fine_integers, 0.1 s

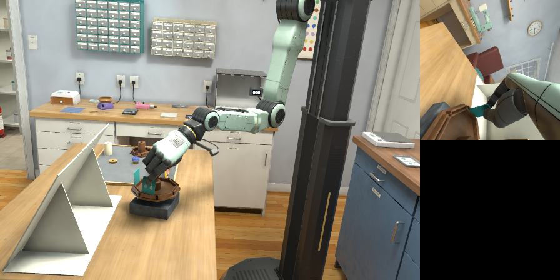R 610 316 137, 59 -11 -80, 45 87 21, 0, tips 20 48 148, 23 64 150, 8 54 76, -13 52 67. Base. Camera 639 1330 601, -19 -93 -31, -98 18 6
60968,31575,13747,6737,24079,772,0,1974,4785,14772,2278,6386,14972,824,5392,7561,-1335,5226,6688,0,0,0

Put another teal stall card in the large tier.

60834,31613,13443,6725,24079,761,0,2047,5576,14503,2399,5562,14676,825,5349,7578,-1333,5229,6682,-7,0,-2
